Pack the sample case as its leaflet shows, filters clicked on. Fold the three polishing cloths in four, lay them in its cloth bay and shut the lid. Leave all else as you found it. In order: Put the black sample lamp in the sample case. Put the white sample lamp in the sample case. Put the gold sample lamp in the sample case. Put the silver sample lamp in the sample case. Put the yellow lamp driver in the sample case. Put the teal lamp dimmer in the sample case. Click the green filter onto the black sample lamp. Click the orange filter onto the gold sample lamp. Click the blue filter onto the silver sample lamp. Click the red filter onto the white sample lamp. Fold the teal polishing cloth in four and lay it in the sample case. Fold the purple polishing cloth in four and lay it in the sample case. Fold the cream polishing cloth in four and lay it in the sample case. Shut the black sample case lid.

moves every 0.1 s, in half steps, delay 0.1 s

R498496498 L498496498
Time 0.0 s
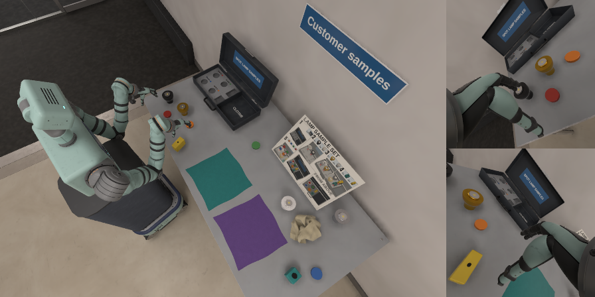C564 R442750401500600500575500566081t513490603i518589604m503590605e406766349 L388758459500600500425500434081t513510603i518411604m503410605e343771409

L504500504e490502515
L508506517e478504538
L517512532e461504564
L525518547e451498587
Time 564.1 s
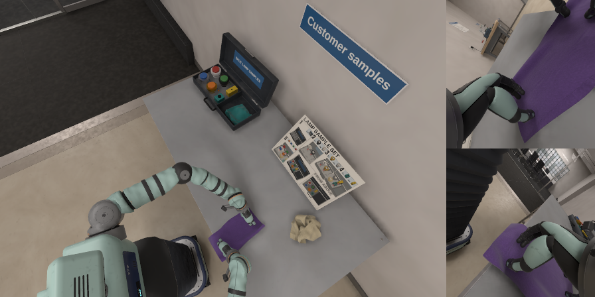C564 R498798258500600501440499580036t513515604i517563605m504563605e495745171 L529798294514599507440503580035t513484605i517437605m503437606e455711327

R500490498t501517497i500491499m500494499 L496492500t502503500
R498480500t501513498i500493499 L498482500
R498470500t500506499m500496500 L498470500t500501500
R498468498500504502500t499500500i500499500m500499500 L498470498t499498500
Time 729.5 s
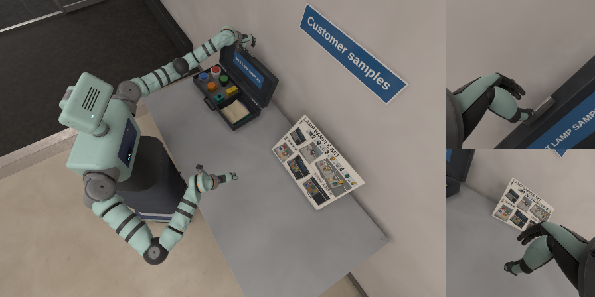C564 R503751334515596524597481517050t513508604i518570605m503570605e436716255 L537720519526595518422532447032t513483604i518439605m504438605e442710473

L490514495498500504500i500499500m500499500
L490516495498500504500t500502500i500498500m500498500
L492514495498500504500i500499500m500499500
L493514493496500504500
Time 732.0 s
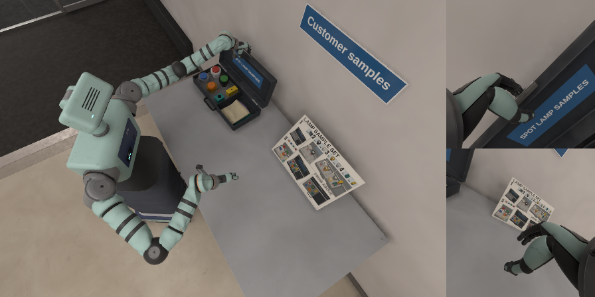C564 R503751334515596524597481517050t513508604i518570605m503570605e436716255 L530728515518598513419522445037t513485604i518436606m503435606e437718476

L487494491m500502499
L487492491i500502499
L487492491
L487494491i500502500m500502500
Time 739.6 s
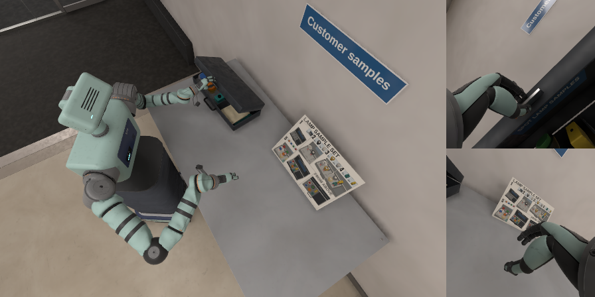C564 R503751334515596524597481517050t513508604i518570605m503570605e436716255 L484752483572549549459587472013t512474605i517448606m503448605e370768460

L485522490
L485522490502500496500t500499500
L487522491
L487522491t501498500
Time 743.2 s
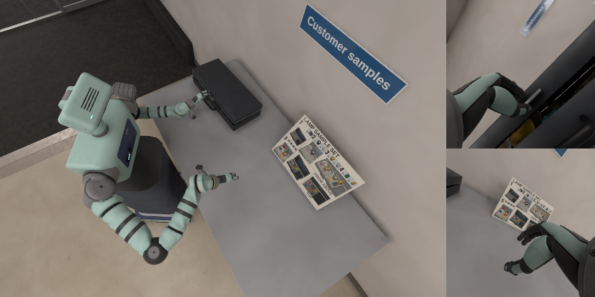C564 R503751334515596524597481517050t513508604i518570605m503570605e436716255 L475774478574545550462589475012t513472605i517448606m503448605e360772447

L496504500
L496502498
L498502498
L498502500
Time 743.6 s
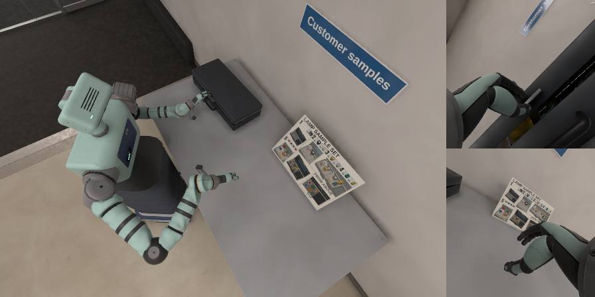C564 R503751334515596524597481517050t513508604i518570605m503570605e436716255 L475776477574545550462589475012t512472605i517448606m503448605e360772446

L496502500t500499499
L496504500
L498504500
L498502498
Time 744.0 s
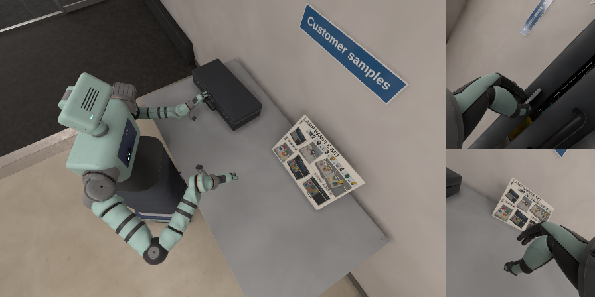C564 R503751334515596524597481517050t513508604i518570605m503570605e436716255 L475777477574545550462589475012t513472604i517448606m503448605e360772446

L498502498
L496504500
L496504500t500500501
L498502500t500501501
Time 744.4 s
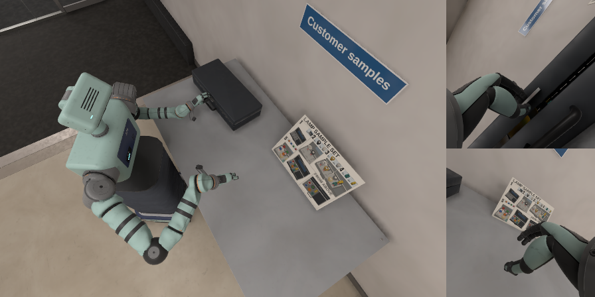C564 R503751334515596524597481517050t513508604i518570605m503570605e436716255 L475778477574545550462589475011t513472604i517448606m503448605e360772446

L498502500
L498504500
L496504500
L496504500
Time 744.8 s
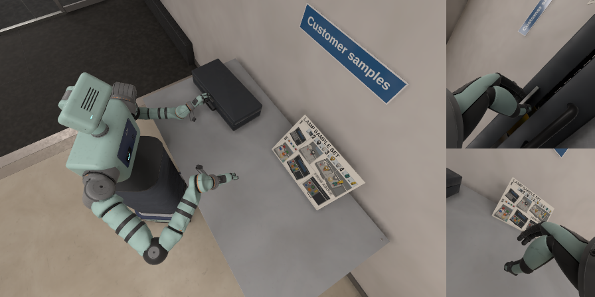C564 R503751334515596524597481517050t513508604i518570605m503570605e436716255 L475779477574545550462589475013t512473605i517447606m503447605e360772446

L498504500i500502499
L498504500m500502500
hold
L500502500i500504499m500503500
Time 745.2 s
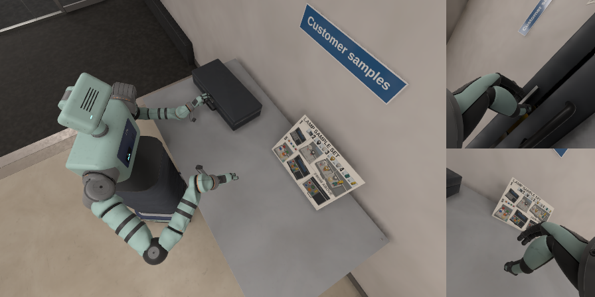C564 R503751334515596524597481517050t513508604i518570605m503570605e436716255 L474780477574545551463589475014t512473605i518446606m503446606e360772446

L500502500m500504499
Li500505499
Lm501504499
Li500505499m501505499
Li500505499
Li500505499m500505498
L498500500i501500500m500500499
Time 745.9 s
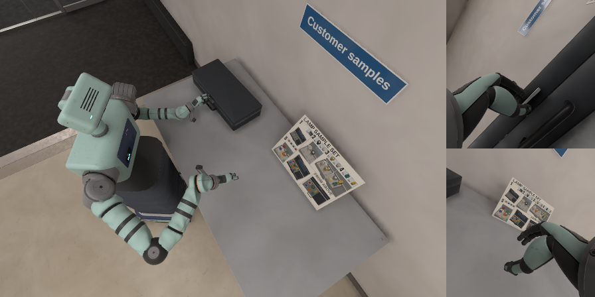C564 R503751334515596524597481517050t513508604i518570605m503570605e436716255 L475781477574545550462589475010t512473605i518450605m504450605e360772446

Li500498500m500498500
L498502500
Lm499499500
L498500500
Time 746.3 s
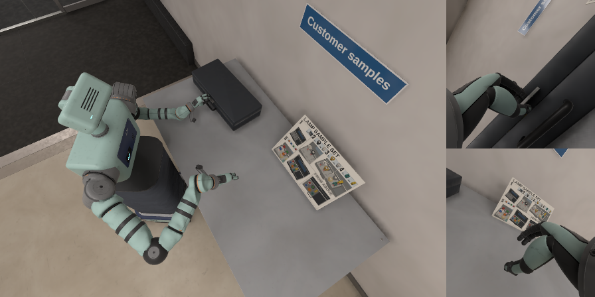C564 R503750334515596524597481517050t513508604i518570605m503570605e436716255 L474781477574545550462589475012t512473605i518448605m504448605e360772446

L498502500
hold
L500502502i500501500m500501500
L500502502
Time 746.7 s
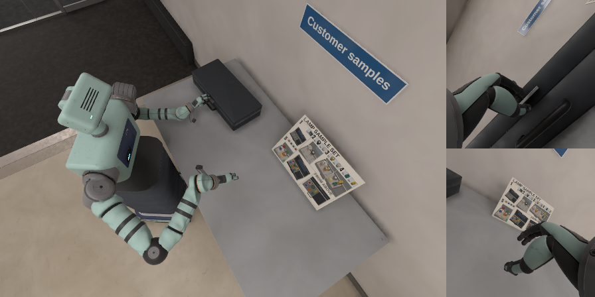C564 R503750334515596524597481517050t513508604i518570605m503570605e436716255 L474782477574545550462589475013t512473605i518447605m503447605e360772446

hold
L500504502m501502500
Li500503500m501503500
L500504502
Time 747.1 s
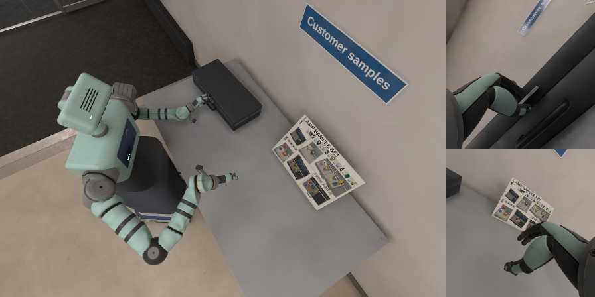C564 R503750334515596524597481517050t513508604i518570605m503570605e436716255 L474782477574545551463589475014t512473605i518446606m503446606e360772446

L502506502m500504499
L502506502i499505499m500505498
L502508502m500506498
hold
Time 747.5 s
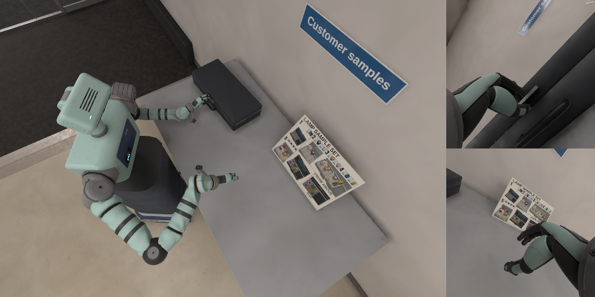C564 R503750334515596524597481517050t513508604i518570605m503570605e436716255 L474782477574544551463590476015t512473605i518446606m503445606e360772446

L500498502500500500500i500507499m500507498
Li500507498m501508497
L502500504498500502500i500507498m501508498
L500502502m501507498
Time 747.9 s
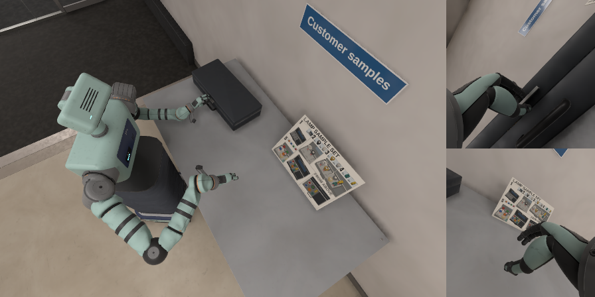C564 R503751334515596524597481517050t513508604i518570605m503570605e436716255 L474782477574544551463590476013t512473605i517447606m504447606e360772446

Li500506498m500507498
Lm500507497
hold
L500502502i500506498
L498500500
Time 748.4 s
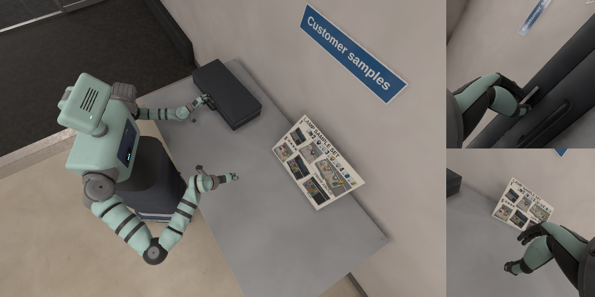C564 R503751334515596524597481517050t513508604i518570605m503570605e436716255 L474782477574545551463589475012t512473605i518448605m504448606e360772446

L496498500i500505498
L492496497t500501500m500506497
L490494495i500503498m500505497
L489494493
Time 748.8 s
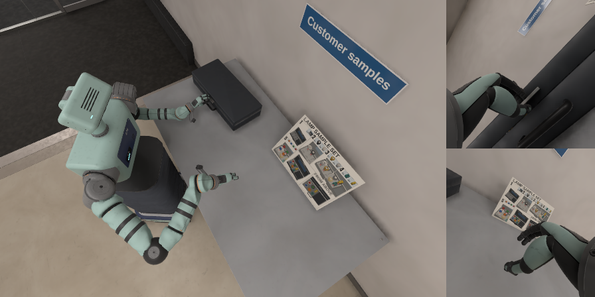C564 R503751334515596524597481517050t513508604i518570605m503570605e436716255 L474781476574545550462589475010t512474605i518451604m504451604e359772446

L489496493t500501500i500500499m500501499
L488496495i500497501m499499500
L487496493t500501500i500495502m500495502
L485494490m500495502
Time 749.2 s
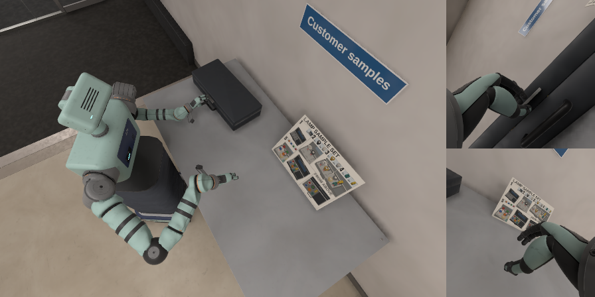C564 R503750334515596524597481517050t513508604i518570605m503570605e436716255 L471781475574545550462589475012t512474605i518449604m503451604e357771445

L485494492t500502500i500497501m500495502
L487496493
L491498493
L492498495i500499500
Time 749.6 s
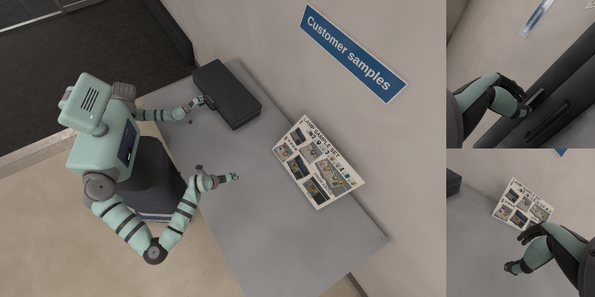C564 R503750334515596524597481517050t513508604i518570605m503570605e436716255 L469780473574545550462589475017t512476605i518446605m503446605e354771443

hold
hold
Rt500499500m500501500 L498492500m500499500
Rt500497500i499503500m500503500 L498484498498500500500t501502500i500498500m500497500
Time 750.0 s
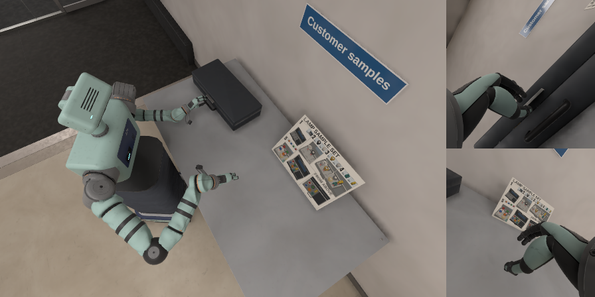C564 R503751334515596524597481517050t513508604i518570605m503571605e436716255 L468780473574545550462589475018t512476605i518446605m503446605e354771443

L498478496498500502500t501503500i500497500m500496500
L499472494498500504500t500502500i500498500m500498500
Rt500498500i500502500m500502500 L499468494498500504500t500504500i500496500m500496500
Rt500497500i500502500m500502500 L499466494498500504500t500502500i500498500m500498500
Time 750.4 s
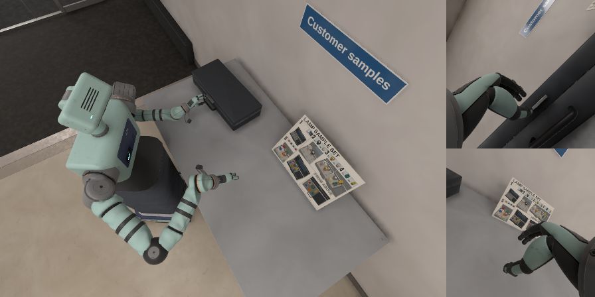C564 R503751334515596524597481517055t513505605i517573605m503573605e436716255 L468775472572548549460588473024t513479605i518443605m503442605e353771441

Rt500497500i500503500m500503500 L499468494498500504500t500505500i500495500m500495500
L499470494498500504500t500502500i500498500m500499500
Rt500497500i500504500m500504500 L498474496498500502500t500506500i500494500m500495500
Ri500502500 L498476496498500502500t500502500i500498500m500499500
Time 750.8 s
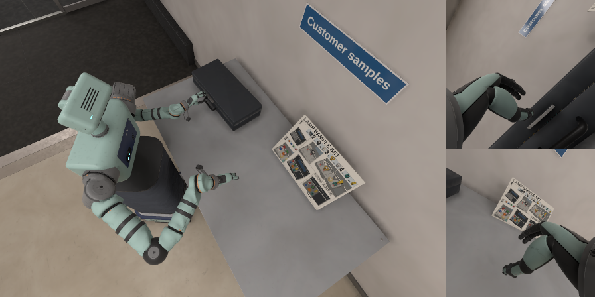C564 R503751334515596524597481517062t513502605i517577605m503576605e436716255 L468769470571551548458586471032t512483605i518438605m503438606e353771441

Rt500496500i500504500m500504500 L498480498496500504500t500506500i500494500m500494500
Ri500502500m500502500 L498482498t500502500i500499500m500499500
Rt500497500i500503500m500503500 L498486498498500502500t500507500i500494500m500494500
Rt500497500i500502500 L498490500t500502500i500499500m500499500
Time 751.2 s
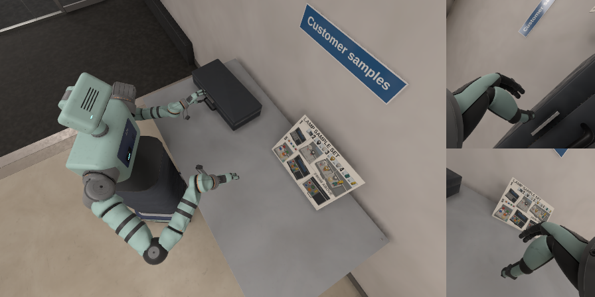C564 R503751334515596524597481517069t512499605i517580605m503580605e436716255 L468766470570554547456584469040t512487605i518434605m503434606e354771443

Ri500502500m500503500 L498492500500500502500t500506500i500494500m500493500
Rt500498500i500502500 L498492500t500501500i500498500m500498500
Ri500502500m500502500 L498492500t500507500i500493500m500493500
Rt500498500i500502500m500502500 L498492502t500502500i500498500m500498500
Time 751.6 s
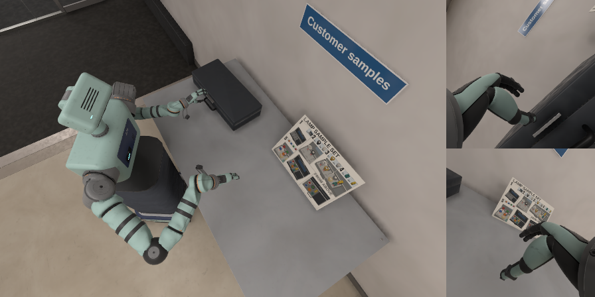C564 R503751334515596524597481517075t512496604i518583605m503583605e436716255 L468765470569555547455584469050t512492605i518429605m503429606e354771444

Lt500507500i500493500m500493500
Rt500498500i500502500m500502500 L498494500t500503500i500497500m500497500
L498494500t501507500i500494500m500494500
Rt500498500i500502500m500502500 L498494500t501504500i500497500m500497500
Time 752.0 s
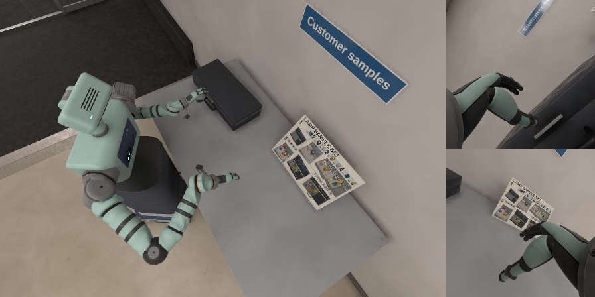C564 R503751334515596524597481517080t512493604i518586605m503585605e436716255 L468764470569555547455584469061t512497605i518424606m503424606e354771444

L498494500t500506500i500494500m500494500
Rt501498500i500501500m500502500 L498494500i500496500
L498494500498500502500t500505500i500495500m500494500
Rt500498500i500501500m500502500 L498494500
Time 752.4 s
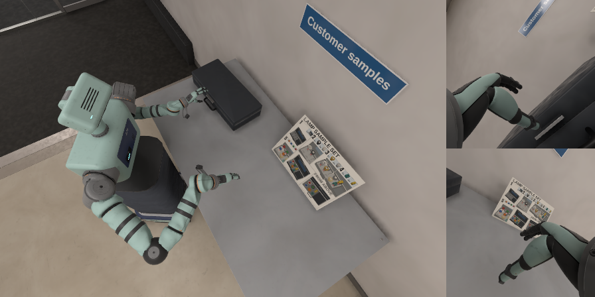C564 R503751334515596524597481517081t513492604i518587605m503587605e436716255 L468763470569555547455583469074t512504605i518417606m503417606e354770445

Lt500505499i500496499m500495499
Ri500501500m500502500
Rt500499500i500502499 Lt500504499i500496499m501496500
L498496500t500502499i499498499m501498500
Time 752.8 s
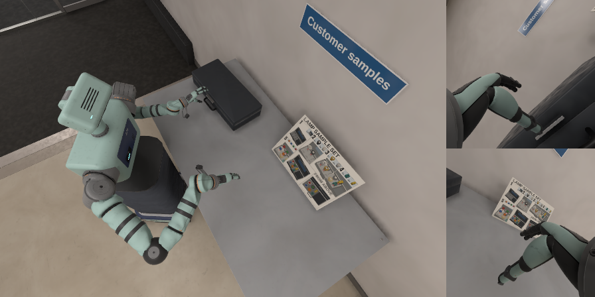C564 R503751334515596524597481517081t513490603i518588605m503589605e436716255 L468763470569556547454583468081t512508604i518413605m503412605e354770445

Lt500502499i499498499m500498500
Li500499500m500499500
hold
hold
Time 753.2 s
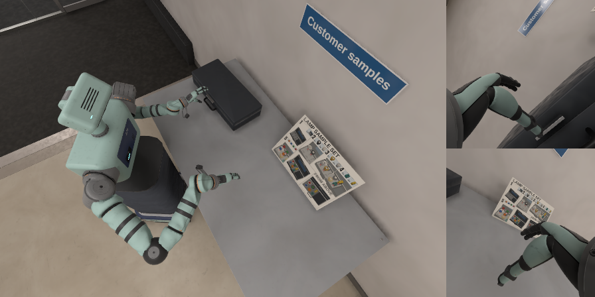C564 R503751334515596524597481517081t513489603i518589604m503589605e436716255 L468763470569556547454583468081t512510603i518410604m503410605e354770445

hold
hold
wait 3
B497498500
B489491500
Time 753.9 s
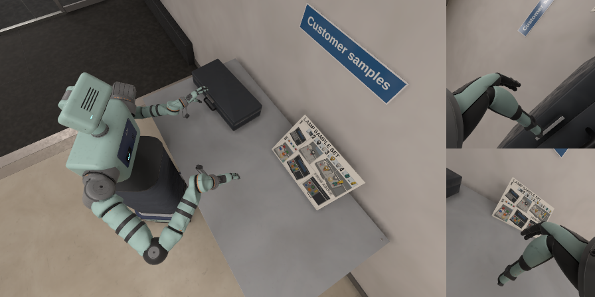C564 R503751334515596524597481517081t513489603i518589604m503589605e436716255 L468763470569556546454583468081t512510603i518411604m504410605e354770445

B477482500
B467475500
B459469500
B455465500
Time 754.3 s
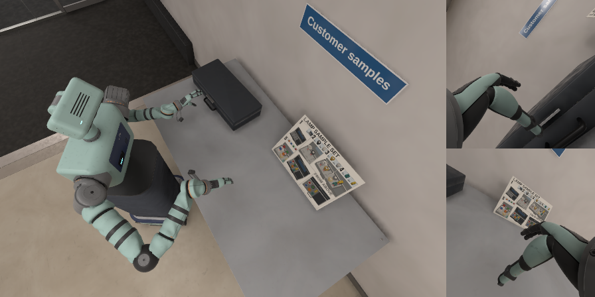C564 R489750324515596524597481517081t513489603i518589604m503589605e422716245 L454763460569556546454583468081t512510603i518411604m504410605e339770435

B455465499
B458468499
B465473500
B475481500
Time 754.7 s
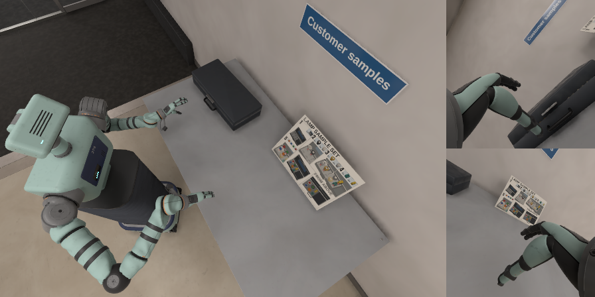C564 R469750310515596524597481516081t513489603i518589604m503589605e403716232 L435762446569555547455583469081t512510603i518411604m504410605e321770422

B486490500
hold
hold
L508502505
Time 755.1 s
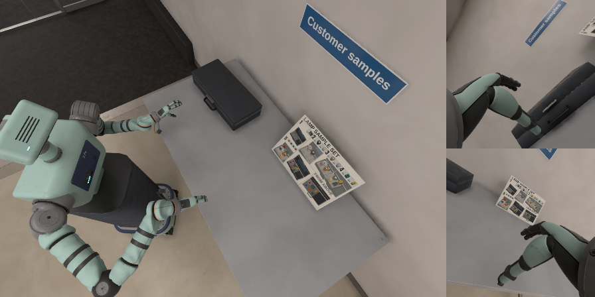C564 R466750309515596524597481516081t513489603i518589604m503589605e400716230 L432763444569556546454583468081t512510603i518411604m504410605e318770420

hold
hold
hold
hold
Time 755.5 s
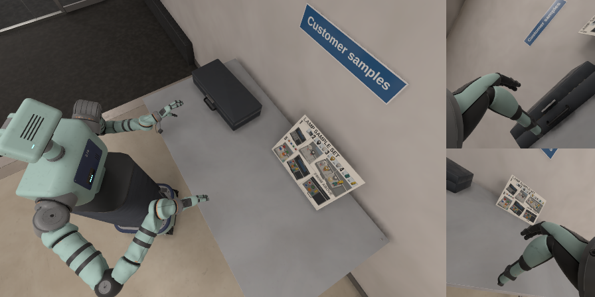C564 R466750308515596524597481516081t513489603i518589604m503589605e399716230 L432762444569555546454583469081t512510603i518411604m504410605e318770420

hold
hold
hold
hold
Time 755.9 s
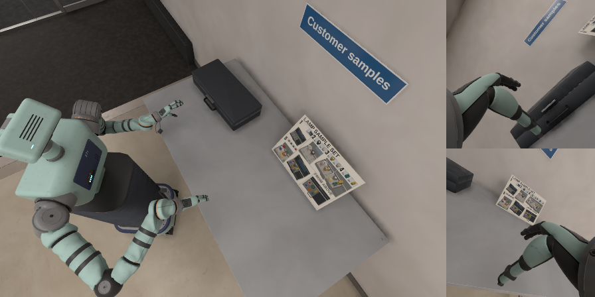C564 R467751309515596524597481516081t513489603i518589604m503589605e400716230 L432763444569556546454583468081t512510603i518411604m504410605e318770420

hold
hold
hold
hold
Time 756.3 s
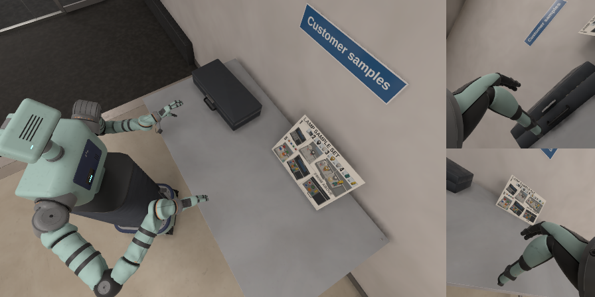C564 R466750309515596524597481516081t513489603i518589604m503589605e400716230 L432763444569556546454583468081t512510603i518411604m504410605e318770420

hold
hold
hold
hold
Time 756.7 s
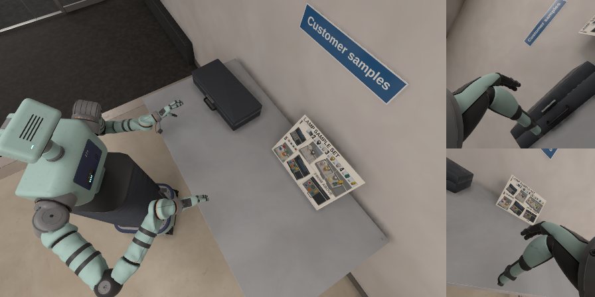C564 R466751309515596524597481516081t513489603i518589604m503589605e400716230 L432763444569556546454583468081t512510603i518411604m504410605e318770420

hold
hold
hold
hold
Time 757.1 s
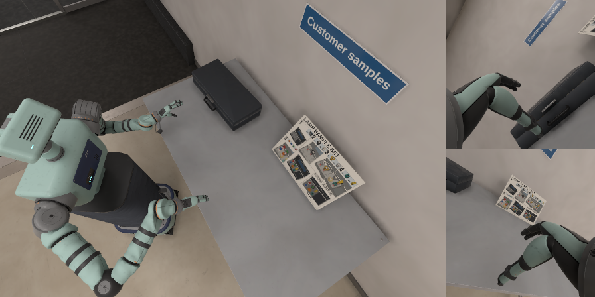C564 R466751309515596524597481516081t513489603i518589604m503589605e400716230 L432763444569556546454583468081t512510603i518411604m504410605e318770420

done
